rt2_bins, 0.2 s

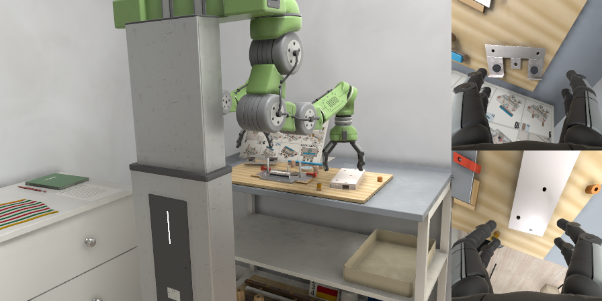R 479 -236 92, 0 0 -100, 45 -89 0, 101, tips 18 -58 147, 18 58 147, -18 58 147, -18 -58 147. L 656 240 100, -1 0 -100, -40 92 0, 126, tips 18 74 147, 18 -74 146, -18 -74 147, -18 74 147. Base. Camera -973 -782 485, 79 58 -21, 58 -81 -5

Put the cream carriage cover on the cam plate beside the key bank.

0 131 127 123 128 128 100 52 128 128 128 128 128 128 128 128 128 128 128 128 130 130 127 128 128 125 0 128 128 128 128 128 128 128 128 128 128 128 128 128 128 128
